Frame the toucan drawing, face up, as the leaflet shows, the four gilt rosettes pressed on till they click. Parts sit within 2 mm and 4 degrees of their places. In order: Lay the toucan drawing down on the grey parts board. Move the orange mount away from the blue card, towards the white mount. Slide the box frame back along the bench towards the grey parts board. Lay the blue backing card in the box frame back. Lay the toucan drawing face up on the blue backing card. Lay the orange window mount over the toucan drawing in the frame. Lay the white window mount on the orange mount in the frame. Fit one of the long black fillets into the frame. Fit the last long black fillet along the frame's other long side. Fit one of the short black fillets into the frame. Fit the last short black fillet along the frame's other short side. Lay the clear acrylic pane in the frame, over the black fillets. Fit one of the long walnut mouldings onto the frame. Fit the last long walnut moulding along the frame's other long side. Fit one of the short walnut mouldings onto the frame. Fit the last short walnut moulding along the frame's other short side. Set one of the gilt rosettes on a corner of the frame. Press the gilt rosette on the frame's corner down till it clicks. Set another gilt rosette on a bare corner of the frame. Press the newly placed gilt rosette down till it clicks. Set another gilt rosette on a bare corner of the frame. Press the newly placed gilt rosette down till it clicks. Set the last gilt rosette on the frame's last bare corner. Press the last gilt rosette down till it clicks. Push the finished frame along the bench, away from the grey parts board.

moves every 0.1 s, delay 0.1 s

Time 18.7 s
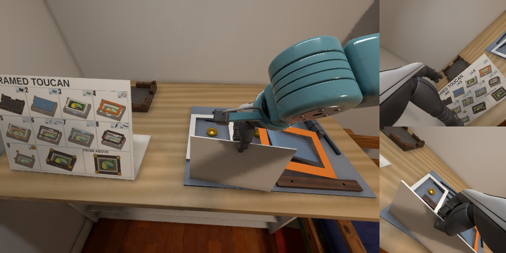C544 R527567311499599490512510599000t516539624i523552625m507551625e597503281 L400494308500600500494500400096t515512623i521394624m504394625e377490231 E503544

R499490500500499500500
R498485503500497500500
R497483506500495500500
R495486511501491500500
R493490515502487501500e502501499
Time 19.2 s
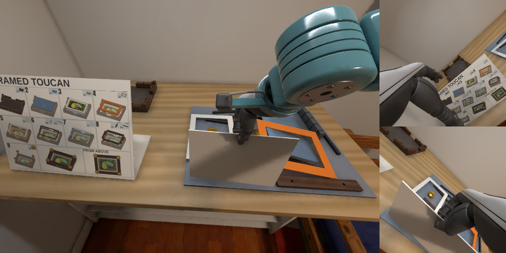C544 R526560313500600490504510599000t516539624i523552625m507551625e597502279 L400494308500600500495500400096t515512623i521394624m504394625e377490231 E503544

R492495518502484501500e503503500
R491497519502483501500
R491499520501483501500
R491499521502483501500
R491498520502482501500
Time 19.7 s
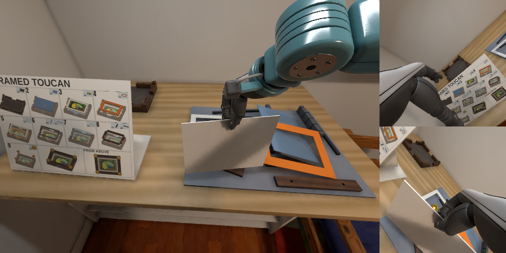C544 R522559322501600492477507597000t516539624i523553625m507551625e598504281 L400495308500600500495500400096t515512623i521394624m504394625e377490231 E503544

R490498519502482501500
R490498520502482501500
R490498520502482501500
R490498520502482501500t500516494
R490499520502483501500
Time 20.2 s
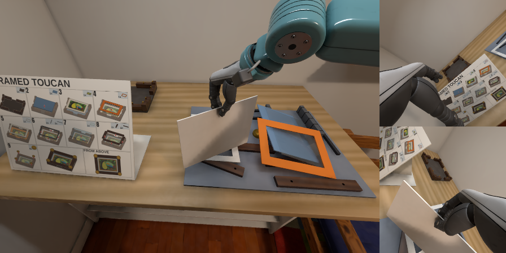C544 R517558333501600496446504584000t516539624i523553625m507551625e597510284 L400495308500600500495500400096t515512623i521394624m504394625e377490231 E503544

R491498520502483501500e492508508
R491498519502483501500e490509509
R492499517502484501500e489508509
R493499514502487501500
R496499510501491500500
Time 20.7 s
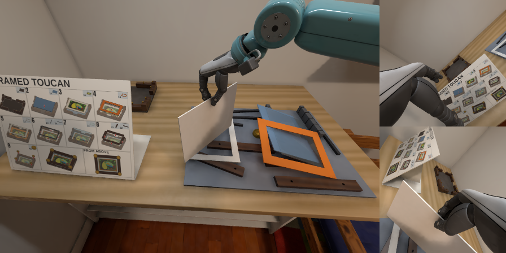C544 R512557343500600499424501565000t516539624i523553625m507551625e592515289 L400495308500600500495500400096t515512623i521394624m504394625e377490231 E503544

R497499506501494500500
hold
hold
R500500500
hold
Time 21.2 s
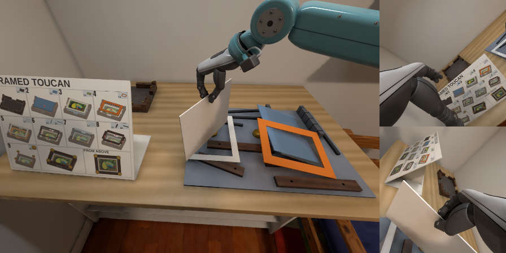C544 R511557345500600500419500559000t516539624i523553625m507551625e589517291 L400495308500600500495500400096t515512623i521394624m504394625e377490231 E503544

R500500500500501500500
R501500496499503500500
R502499492499507500500
R503498486499512500500
R503498481499517500500
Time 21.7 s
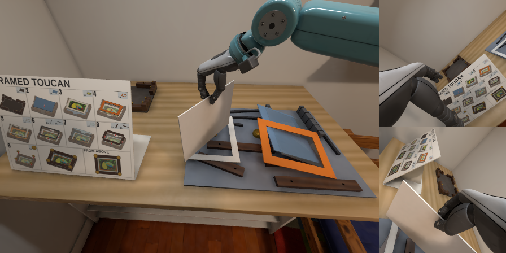C544 R511557343500600499424500565000t516539624i523553625m507551625e590516290 L400495308500600500494500400096t515512623i521394624m504394625e377490231 E503544

R504499478498519500500
R504499478498519500500
R504500478498519499500
R503500479498519499500e500484493
R503502479498520500500e500484493
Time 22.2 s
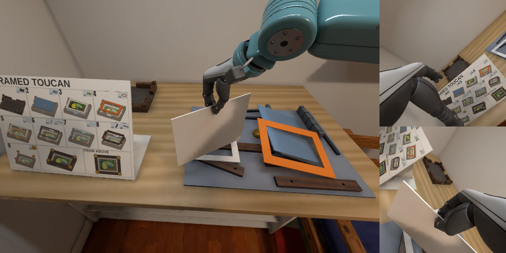C544 R513557331500600496453503588000t516539624i523552625m507551625e594507285 L400495308500600500495500400096t515512623i521394624m504394625e377490231 E503544

R504503479498520500500
R504505479498519500500
R504506479498519500500
R504506480498519500500
R503507481498517499500
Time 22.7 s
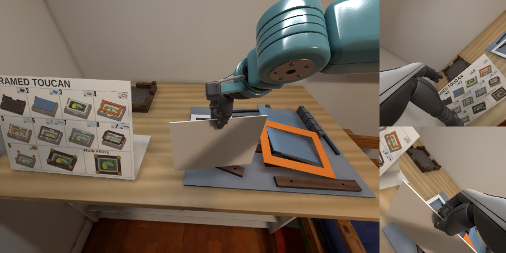C544 R515559321498600494483505598000t516539624i523552625m507551625e593503283 L400495308500600500495500400096t515512623i521394624m504394625e376490231 E503544

R502510485499514499500
R502512489499510500500
R501513494499505500500
R500513498e495500502
R500510499t499517493i499493497e497502502
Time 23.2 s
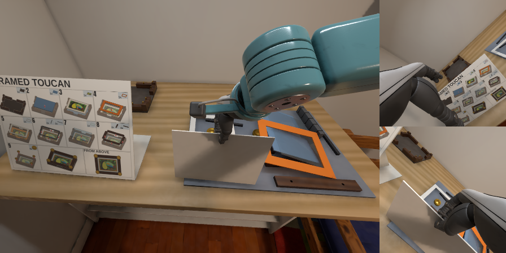C544 R516566315497600493502507600000t516539624i523552625m507551625e589501285 L400495308500600500495500400096t515512623i521394624m504394625e376490231 E503544

R500506500e500502501
hold
hold
hold
R500501504498501500500t500512495i499495498m499493497
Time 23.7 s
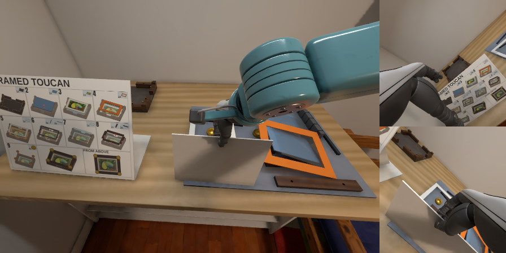C544 R516567314497600493502507600000t515539624i524552625m507551625e589502285 L400494308500600500494500400096t515512623i521394624m504394625e377490231 E503544

R501502509496501500500t500504499i500498500m500498499
R502504516494501500500t500499500i500501500m500501500
R503506523492502500500t500499500i500501500
R503511530491502500500t500499500i500502500m500502500
R503516535492502500500t500498500i500503500m500502500
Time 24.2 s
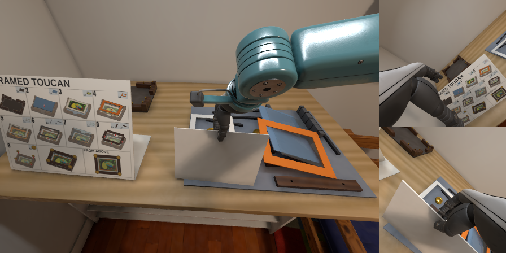C544 R517570324497598481505519598002t516537624i524554625m507553625e588506288 L400494308500600500495500400096t515512623i521394624m504394625e377490231 E503544

R504522536492502500500t500494500i500507500m500508500
R504527535492501500500t500488500i500512500m500514500e486519513
R503532532492501500500t500485500i500515500m500517500
R502535527492502500500t500489500i500512500m499512500
R502536520492502500500i500507500
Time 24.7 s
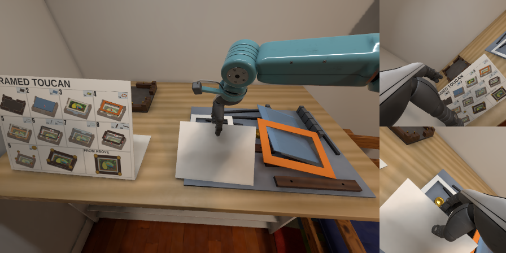C544 R519585341496594465507535593032t515523624i524570625m507570625e580518295 L400495308500600500495500400096t515512623i521394624m504394625e376490231 E503544

R501534515493502500500i500504500
R501529510494501500500
R500523507496501500500
R500517504498501500500i500499500
R500511503
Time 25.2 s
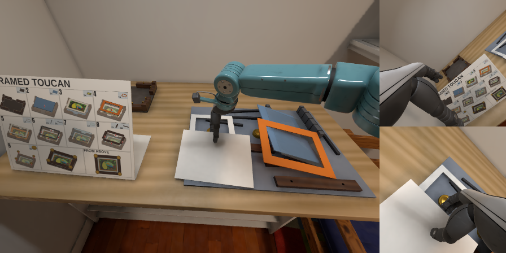C544 R519598345495590456509544589037t515521624i524574625m506572625e575527298 L400495308500600500495500400096t515512623i521394624m504394625e376490231 E503544

R501506505501500500500
R501502507502500500500
R501500508503500500500
R501499509
R501499509502500499500e495497501
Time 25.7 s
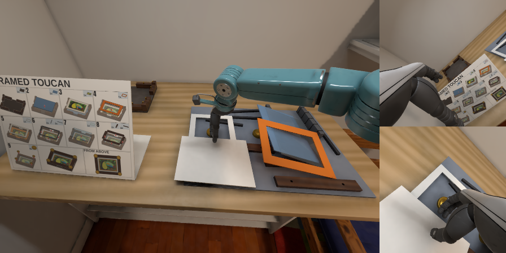C544 R520600349495591459510542590036t515521624i524573625m506572625e573530299 L400495308500600500495500400096t515512623i521394624m504394625e376490231 E503544

R500498508502500499500
R501493507503500500500
R501487505
R500482501502500500500
R499479498502500499500
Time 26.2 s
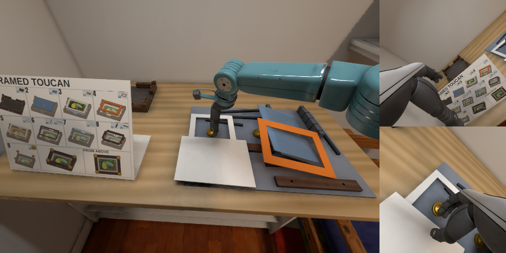C544 R520596352496592462510539592036t515521624i524573625m506572625e572528299 L400494308500600500494500400096t515512623i521394624m504394625e377490231 E503544

R500478495502500499500
R499480493
R499486494501500500500
R500492496
R500496498
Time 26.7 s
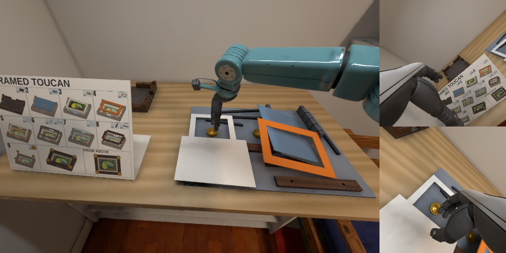C544 R520587350497593465510535593036t515521624i524573625m506572625e575521297 L400494308500600500495500400096t515512623i521394624m504394625e377490231 E503544

hold
hold
hold
B504500500
B516500500
B533500500
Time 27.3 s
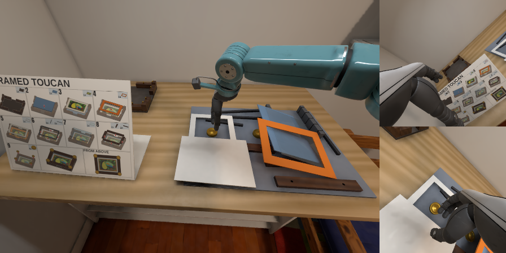C544 R520586349497593465510536593036t515521624i524573625m506572625e575521297 L400494308500600500495500400096t515512623i521394624m504394625e377490231 E503544

B546500500
B550500501
B547500501
B536500501
B520500500
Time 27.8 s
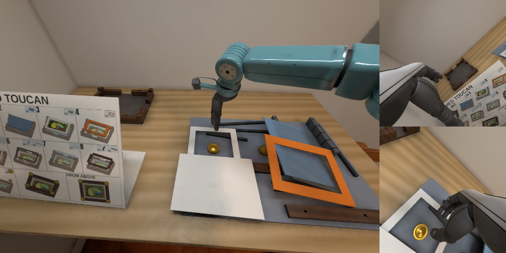C544 R520586349497593464510536593036t515521624i524573625m506572625e575521298 L400494308500600500495500400096t515512623i521394624m504394625e377490232 E503544

hold
hold
hold
hold
hold
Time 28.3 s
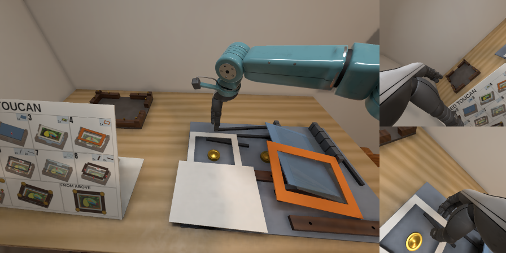C544 R520586349497593465510536593036t515521624i524573625m506572625e575521297 L400494308500600500494500400096t515512623i521394624m504394625e377490231 E503544

hold
hold
R506499498501497500500t500497500i500503500m500503500
R513498495502494501500
R523495490504490502500
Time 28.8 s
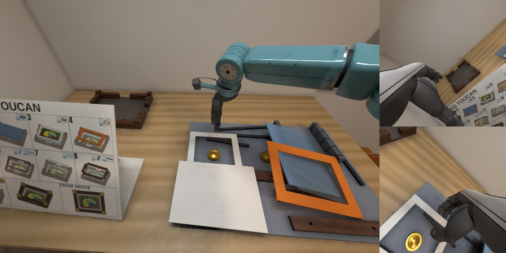C544 R521586349498594465507535593039t515520624i524574625m506573625e579521296 L400494308500600500495500400096t515512623i521394624m504394625e377490231 E503544

R531494487506486503500
R535494485506484503500
R536493485506483503500
R536493485506483503500e544502471
R537494485506483503500e541501468
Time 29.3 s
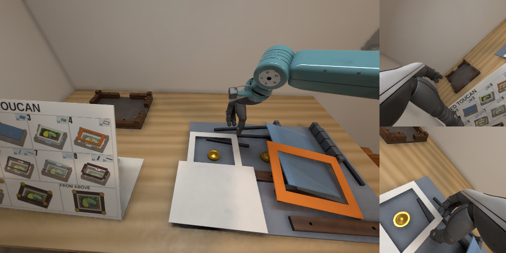C544 R538583342501597476480524595042t515518624i524576625m506575625e602521284 L400494308500600500494500400096t515512623i521394624m504394625e377490231 E503544

R537496485506483503500
R537497485506484503500
R537499485506484503500
R537500485506483503500
R537500484506483503500
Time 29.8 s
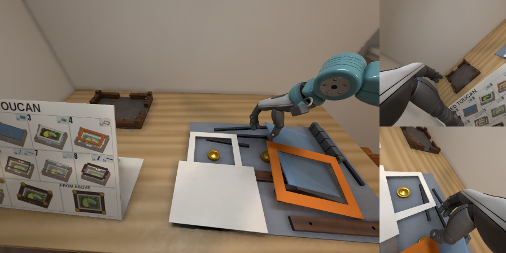C544 R558581335501599488451511587042t515518624i524576625m506575625e621526265 L400494308500600500494500400096t515512623i521394624m504394625e377490231 E503544

R537500485506483503500
R538500485506483503500
R538501485506483502500
R537503485506483502500
R536505485506483503500
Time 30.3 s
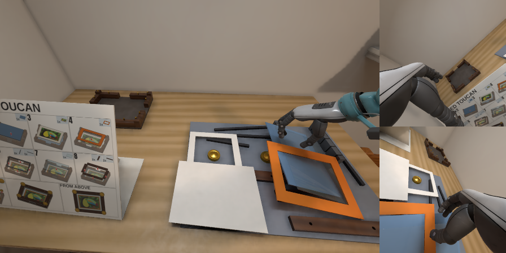C544 R576581328498600498429500571042t515518624i524576625m506575625e628532250 L400494308500600500494500400096t515512623i521394624m504394625e377490231 E503544

R536508486506483503500
R536512487507483503500
R535515487507483502500
R534518486506483502500
R534518486506483502500
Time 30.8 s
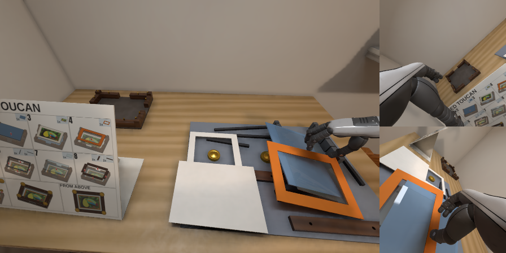C544 R594586321491599509412488545042t515518624i524576625m506575625e632536238 L400494308500600500494500400096t515512623i521394624m504394625e377490231 E503544

R533518487506483503500
R529516489506485502500
R524514491505487502500
R518510493503491501500
R511506496502495500500
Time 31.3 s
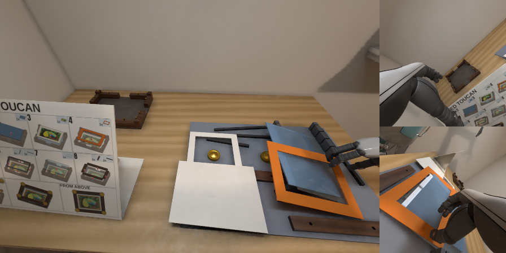C544 R610595314482597516404480517042t515518624i524576625m506575625e632538238 L400494308500600500494500400096t515512623i521394624m504394625e377490231 E503544

R505502499
R501501500500499500500
hold
R500500500
R500501500
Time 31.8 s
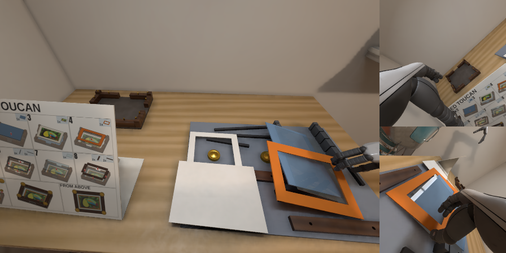C544 R613596313481597517403479512042t515518624i524576625m506575625e631539240 L400494308500600500495500400096t515512623i521394624m504394625e377490231 E503544

R500506500e500497502
R500512500
R500514501
R500514500
R500508500
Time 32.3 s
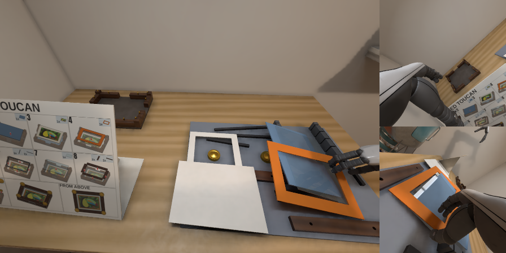C544 R613601313481597517403479512042t515518624i524576625m506575625e631539241 L400494308500600500494500400096t515512623i521394624m504394625e377490231 E503544

R500503500
hold
hold
Rt500505500i500495500m500495500
hold
Ri500495500m500495500
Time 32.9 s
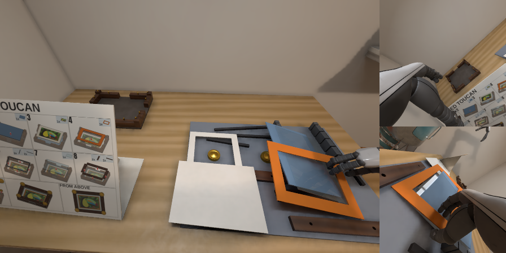C544 R613602313481597517403479512036t515521624i524572626m506572625e631539241 L400494308500600500495500400096t515512623i521394624m504394625e377490231 E503544

Rt500504500i500494500m500495500
Ri500495500m500498500
Rt500503500i500494500m500501500
Rt500503501i500499500
Rt500503501m500501500
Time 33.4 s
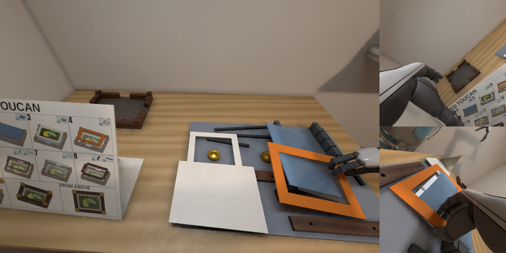C544 R613602313481597517403479512028t516525624i524567626m506570625e631539241 L400494308500600500495500400096t515512623i521394624m504394625e377490231 E503544

Rt500499500i500498499
Rt500505498i499493498m500496499
Rt501511497i499490498m500493498
Rt501517495i498490497m500492497
R500497500
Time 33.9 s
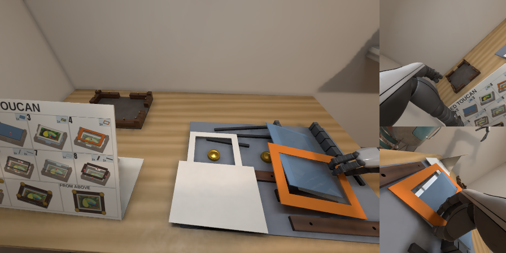C544 R613602313481597517403479512025t515527624i524566625m506567625e631539241 L400494308500600500495500400096t515512623i521394624m504394625e377490231 E503544

R500492500i498490497m500494498
R500483500499501499500
R500473500499504499500
R497467503498508499500t501507498i500495499m500496499
R493467506497512500500t500503500
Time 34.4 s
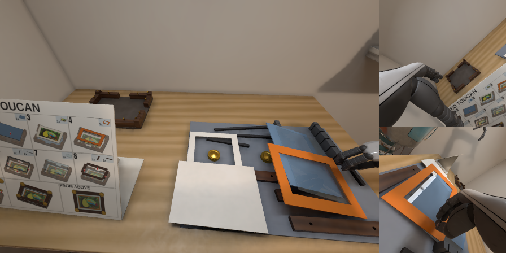C544 R612592314483597516404481518001t517542620i522556623m506561623e632537238 L400494308500600500495500400096t515512623i521394624m504394625e377490231 E503544

R491476509497512500500t499491505i502503503m500500503
R494489506t499492505i501503503m500500503
R498498502500502500500t499495503i501501502
Rt499503501i500496501m500496501
R501500499t500505500i500495500m500495500
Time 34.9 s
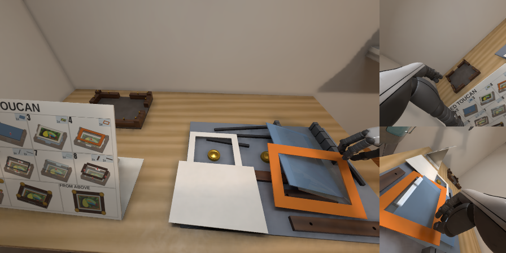C544 R610586316485598515406481529008t515535624i524558625m506560625e632536236 L400494308500600500495500400096t515512623i521394624m504394625e377490231 E503544

Rt500505500i500494500m500495500
R500500500t500505500m500494500
Rt500501500i500499500m500499500
R495498500499500498500t500492500i500512501m500506500 L505500499501500500500
R489495499499499496500t500486499i500510499m500513499 L511499499502500500500
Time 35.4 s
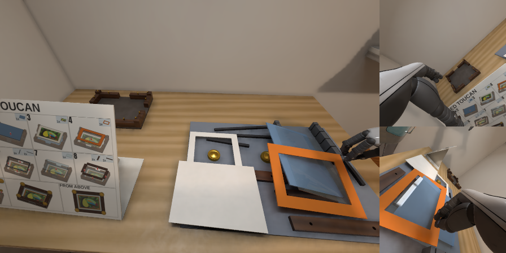C544 R610586316486598515406482529000t515541625i524552626m506554626e632536236 L400494308500600500495500400096t515512623i521394624m504394625e377490231 E503544

R479489498498497492500t500485500i500515501m500514500 L521498497503500500500
R469484497496496488500t500490500i500509499m500509500 L530498496505500500500
R461483496495496485500 L537498495507500500500
R458485495495496485500 L540498495507500499500
R456490495494496485500 L542497495507500499500
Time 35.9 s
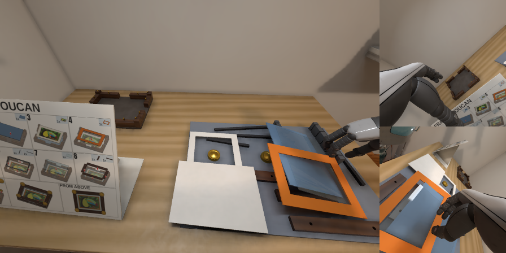C544 R594578314507599508403505523027t515526624i524568625m506568625e631533239 L417493306500600510495510401096t515512623i521394624m504394625e379486228 E503544

R455495496494496485500 L543497495507500499500
R455499495495495484500e489489535 L543497495507500499500
R455502495495495485500e484486540 L542497495507500499500
R455505495495496485500e480487543 L541498495507501499500
R456508495495496485500e475487545 L539498495507501499500e513488501
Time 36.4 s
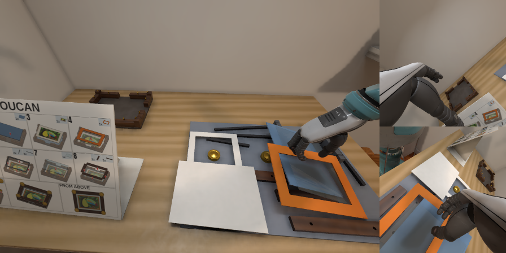C544 R573577311532595501406532515028t515525624i524568625m506568625e627529254 L437491304501598521495521402096t515512623i521394624m504394625e386480225 E503544

R460509495495496487500 L534498496506500499500e509491507
R466509496496497489500 L528498497505500499500e507492509
R476508497497497492500 L521499497504500499500e505495508
R485505498498498495500 L514499498e503497507
R492503499499499498500 L508500499501501500500e502499505
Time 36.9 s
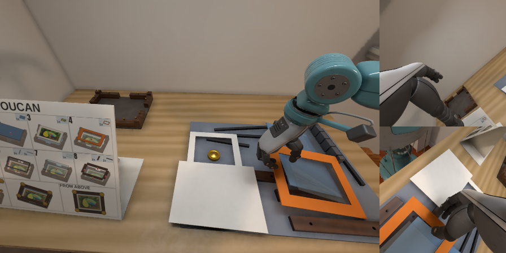C544 R557582309552585497415552506028t515525624i524568625m506568625e614524274 L452491303501595530495530405096t515512623i521394624m504394625e391475227 E503544

hold
R500500500500500500500
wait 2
R500505501
R500511501
R501515501
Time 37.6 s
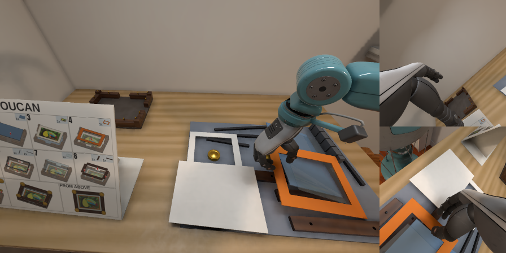C544 R556583309553585497415553506028t515525624i524568625m506568625e612524276 L454491302502595531494531405096t515512623i521394624m504394625e391475228 E503544

R501516500500501500500
R502515500
R502514500
R504510500
R507506500
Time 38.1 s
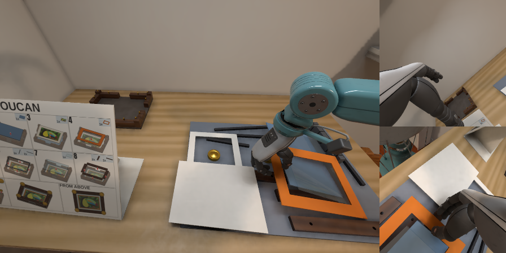C544 R556591309553585496415553506028t515525624i524568625m506568625e612528276 L453491302502595531494531405096t515512623i521394624m504394625e391475228 E503544

R509503499
R510503499
R510502499
R510502499
R507499500
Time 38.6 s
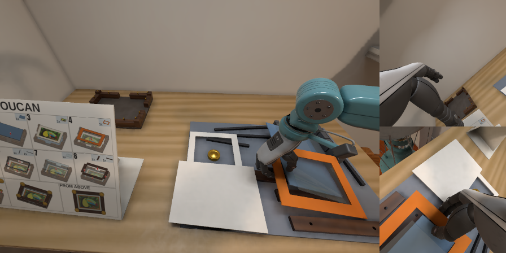C544 R561593309553585496415553506028t515525624i524568625m506568625e615529273 L453491302502595531494531405096t515512623i521394624m504394625e391475228 E503544

R504495500
R502494500
hold
hold
R499498500499500498500t500502500i500499500m500499500
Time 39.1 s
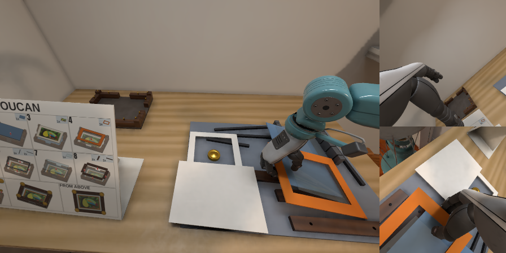C544 R563591309553585496415553506028t515525624i524568625m506568625e616529272 L453491302502595531494531405096t515512623i521394624m504394625e391475228 E503544

R499496500499500497500t500505500i500495500m500495500
R499495500500500497500t500505500
R499495500500500496500t500505500i500495500m500495500
R499495500500500496500t500504500i500495500m500495500
R499495501500500497500t500504500i500495500m500495500
